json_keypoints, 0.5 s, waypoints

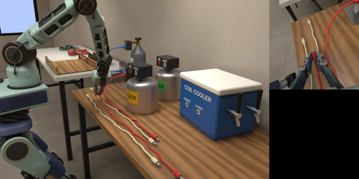R 459 109 66, 14 60 -79, 96 -27 -3, 17. Base. Camera -205 -1123 542, 58 75 -32, 79 -61 -1
{"arm": {"points": [441.5, 37.1, 161.2, 441.1, 113.6, 67.0, 476.3, 103.7, 65.9]}, "base": [0.0, 0.0, 0.000]}

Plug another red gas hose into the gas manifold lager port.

{"arm": {"points": [502.0, 125.4, 239.9, 538.5, 194.0, 147.8, 552.0, 179.3, 144.5]}}
